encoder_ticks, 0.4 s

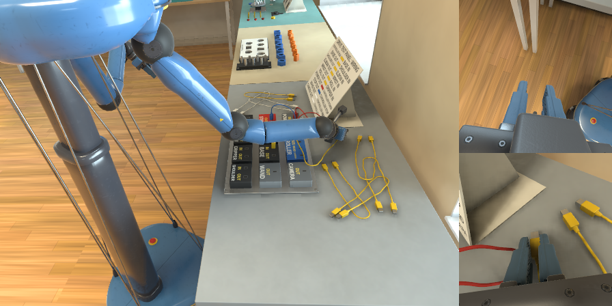R joints 46 27 58 44 -48 121, 611 -604 34, 80 -10 -59, -12 -99 0, 15. L joints 30 16 111 35 -112 -65, 528 336 180, 41 -38 -83, -77 -63 -10, 25. Torso joints 696. Base. Camera -520 -898 807, 63 49 -60, 55 -83 -9
2573,2353,2707,2547,1507,3425,15,2389,2231,3314,2449,778,1311,25,696,0,0,2048

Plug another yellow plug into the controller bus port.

2598,2460,2690,2512,1424,3479,0,2389,2231,3313,2448,778,1311,25,696,0,0,2048
